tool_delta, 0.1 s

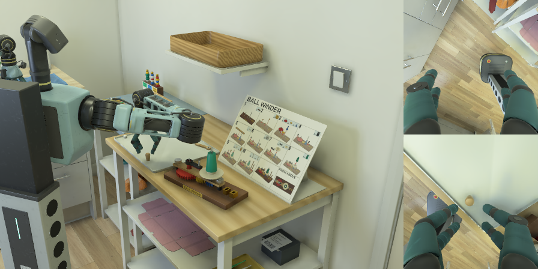R -225 753 1590, 1 100 0, 99 -1 -11, 41, tips 19 -29 131, 19 28 131, -19 28 131, -19 -29 131. L -798 574 1745, 0 100 0, 94 0 -34, 112, tips 19 66 131, 19 -66 131, -19 -66 131, -19 66 131. Base. Camera 1620, 0 40 92, 100 0 0

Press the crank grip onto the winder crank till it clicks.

R503497509500501499501t500500500i500500500m500500500r500501500 L500500500 B500500500
